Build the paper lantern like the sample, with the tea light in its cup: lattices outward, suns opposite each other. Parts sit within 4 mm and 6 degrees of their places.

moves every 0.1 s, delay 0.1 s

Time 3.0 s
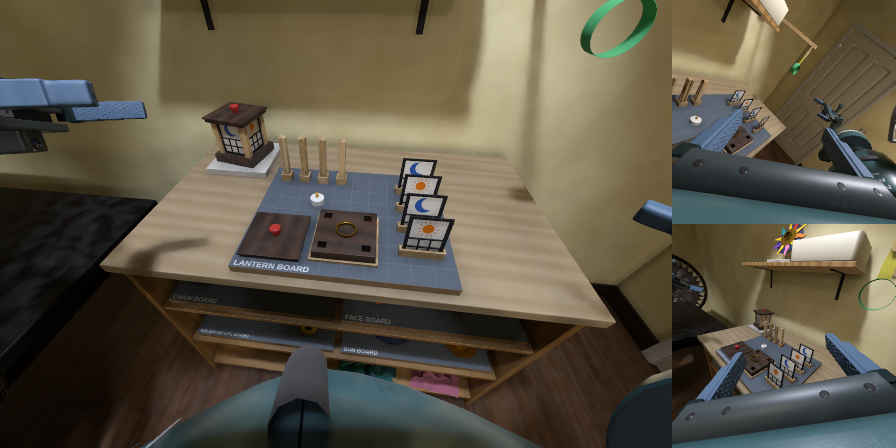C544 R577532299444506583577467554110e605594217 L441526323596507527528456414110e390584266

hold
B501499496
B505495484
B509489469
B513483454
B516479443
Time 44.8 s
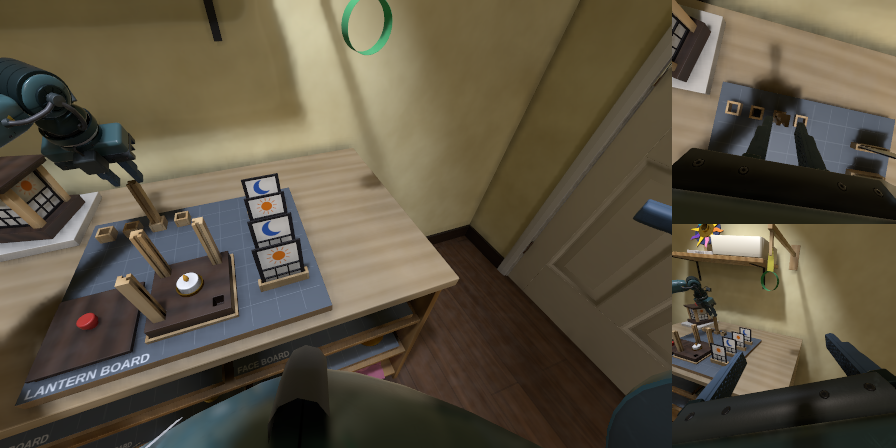C544 R577532299444506583577467554110e605594217 L391579363488592537595500531032e377547272

L498508503
L497516507500499500497
L497519508
L498517507500500501496
L498514506
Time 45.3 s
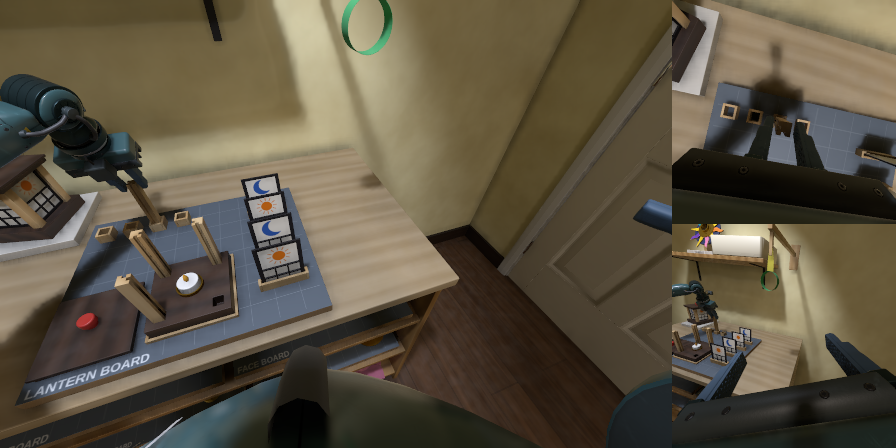C544 R577532299444506583577467554110e605594217 L390585365487592537595500532027e378548273

L498511505
hold
L500502500
hold
L500500500500499500482
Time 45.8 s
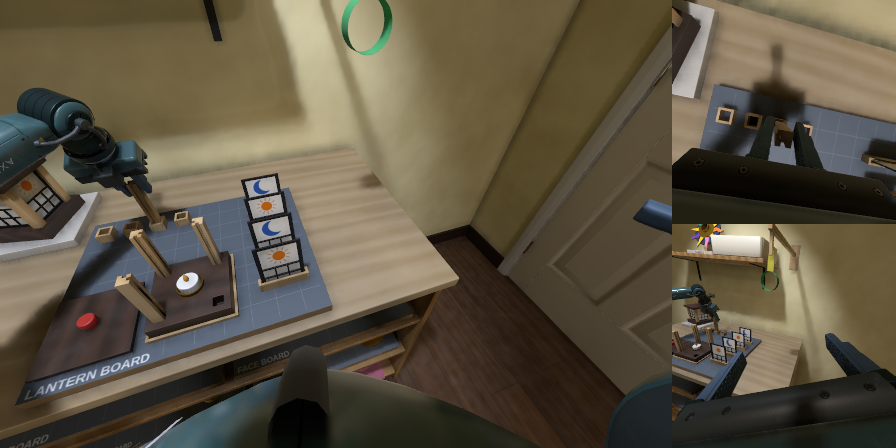C544 R577532299444506583577467554110e605594217 L389589367487592537595501532027e379550274

hold
hold
hold
hold
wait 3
L500485500
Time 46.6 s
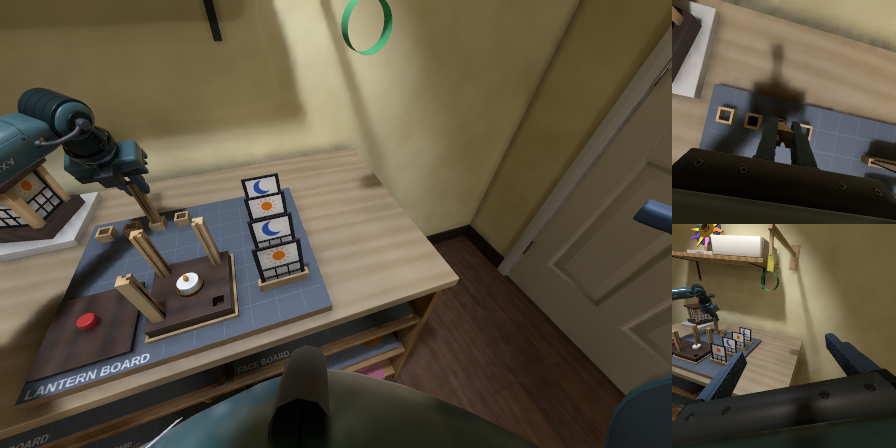C544 R577532299444506583577467554110e605594217 L389589367487592537594501533018e379550274

L502472498500502500500
L511474491500508500500
L519485482500513500500
L523490477500517500500
L526493476500519499500
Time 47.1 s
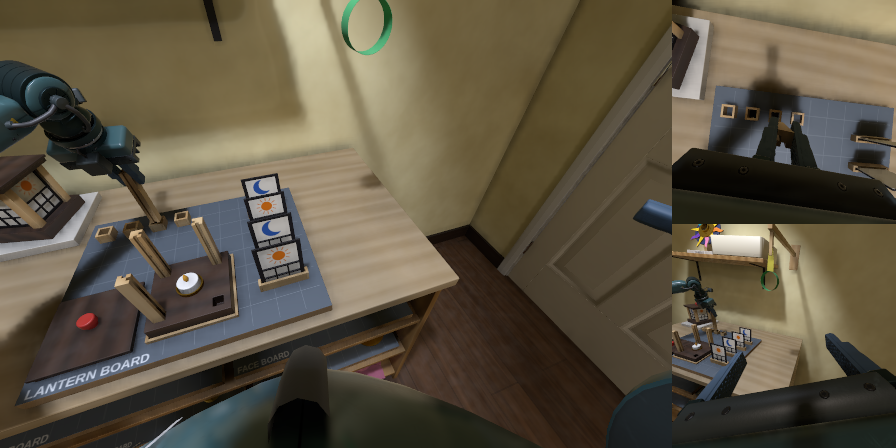C544 R577532299444506583577467554110e605594217 L395579362492592539598501520018e377547272

L527494475500519499500
L527494475500519500500
L527493475499519500500
L527493475499520499500
L526493475499519499500
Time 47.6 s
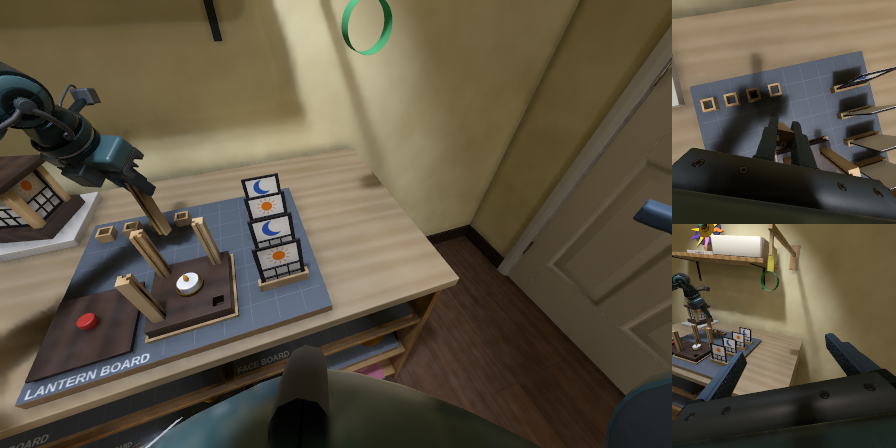C544 R577532299444506583577467554110e605594217 L409576348506592539599500484018e372547264

L526493474500519500500
L527493474500519500500e495496490
L526494475500519500500e496495492
L526494475499519500500
L526493474499519500500
